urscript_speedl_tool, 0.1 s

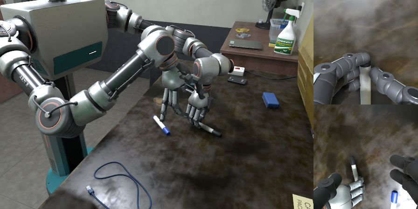R 113 396 666, 49 87 -1, -75 42 -51, 70, tips 0 -44 145, 23 42 147, 0 43 147, -23 103 129. L 172 568 813, -2 100 2, 77 0 63, 11, tips 0 14 144, 23 -4 145, 0 -15 147, -23 -13 147. Base. Camera 1340, 0 52 86, 100 -1 0

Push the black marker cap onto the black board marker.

speedl(in_tool([0.000, 0.000, 0.000, 0.00, 0.00, 0.00]), a=5) # right
rq_move(113) # right
set_thumb([0.000, 0.000, 0.000]) # right
set_index([0.000, 0.000, 0.000]) # right
set_middle([0.000, 0.000, 0.000]) # right
set_ring([0.000, 0.000, 0.000]) # right
speedl(in_tool([0.000, 0.000, 0.000, 0.00, 0.00, 0.00]), a=5) # left
rq_move(255) # left
set_thumb([0.000, 0.000, 0.000]) # left
set_index([0.000, 0.000, 0.000]) # left
set_middle([0.000, 0.000, 0.000]) # left
set_ring([0.000, 0.000, 0.000]) # left
set_base([0.000, 0.000, 0.00])
